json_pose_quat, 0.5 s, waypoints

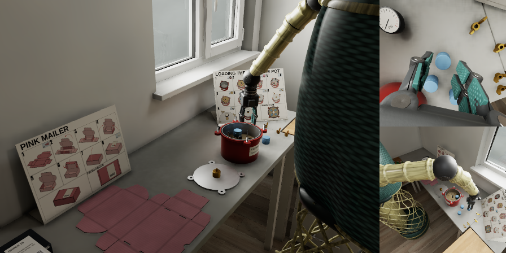R 815 -347 82, 1 0 -100, -44 -90 -1, 48. Base. Camera -343 756 810, 76 -49 -44, -54 -84 0
{"arm": {"position": [0.815, -0.347, 0.082], "rotation": [0.002, -0.974, 0.228, -0.004], "gripper": 0.048}, "base": [0.000, 0.000, 0.000]}

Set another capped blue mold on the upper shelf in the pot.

{"arm": {"position": [0.815, -0.348, 0.040]}}
